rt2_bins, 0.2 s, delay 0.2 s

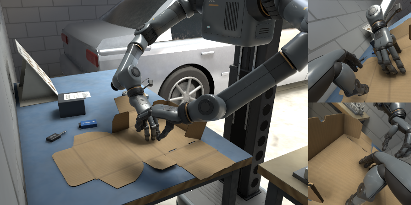R 512 34 816, 1 3 -100, 4 100 3, 96, tips 17 -11 122, 29 106 123, 6 107 124, -18 107 121. L 577 170 892, 28 -40 -87, -49 72 -49, 48, tips 17 -15 124, 26 -79 125, 6 -79 124, -15 -79 121. Base. Camera 975 833 1306, -49 -79 -38, -85 53 -1

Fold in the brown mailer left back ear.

0 128 128 128 128 128 128 25 128 128 128 128 128 128 128 128 129 128 128 128 129 129 147 128 128 128 128 128 128 128 128 128 128 128 128 128 128 128 128 128 128 128
